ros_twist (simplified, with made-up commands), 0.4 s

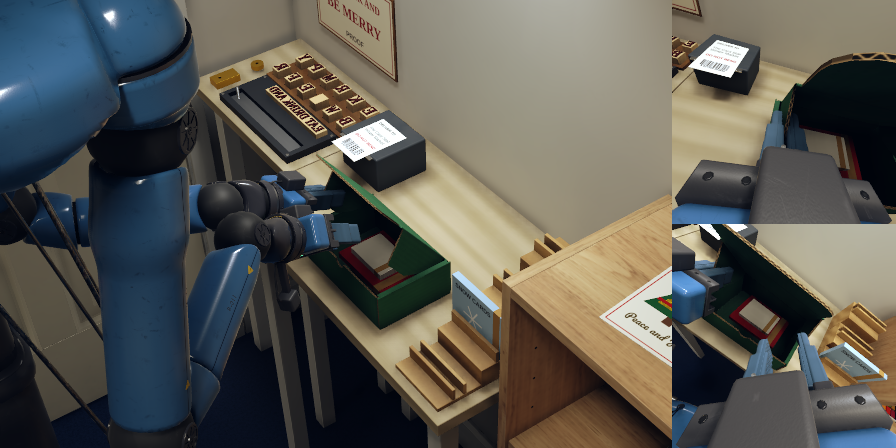R 420 -78 186, 82 12 -57, 46 -74 50, 34. L 526 73 117, 92 -9 -39, -8 -100 5, 7. Base. Camera -327 -1095 1284, 45 62 -65, 77 -64 -7

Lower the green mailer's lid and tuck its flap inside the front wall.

right_twist: {linear: {x: 0.066, y: 0.113, z: 0.119}, angular: {x: -0.93, y: 0.29, z: 0.97}}
right_gripper: {position: 0.034}
left_twist: {linear: {x: 0.000, y: 0.000, z: 0.000}, angular: {x: 0.00, y: 0.00, z: 0.00}}
left_gripper: {position: 0.007}
cmd_vel: {linear: {x: 0.000, y: 0.000}, angular: {z: 0.000}}
